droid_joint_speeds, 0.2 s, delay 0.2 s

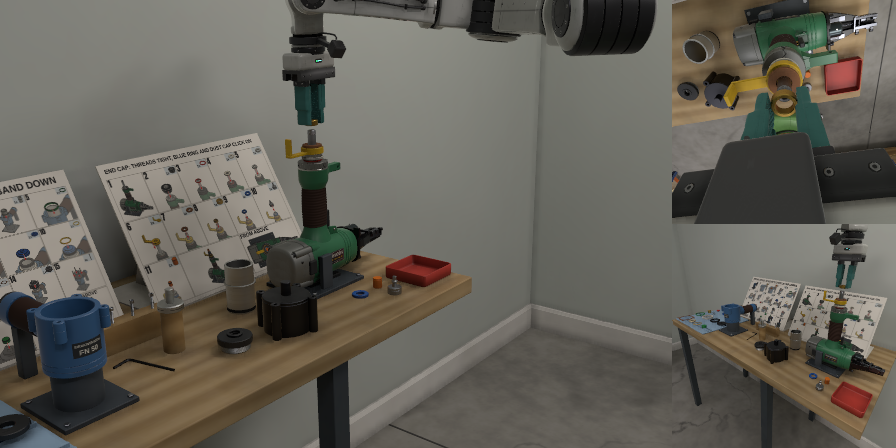R joints 30 88 -83 94 89 -97 50, 906 91 333, 0 0 -100, 23 -97 0, 25. Torso joints 486. Camera -342 912 555, 79 -55 -28, -58 -81 -3

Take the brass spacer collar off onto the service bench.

[0.32, -0.10, -0.01, 0.70, -0.01, -0.02, 0.38, 1.00, 0.008]
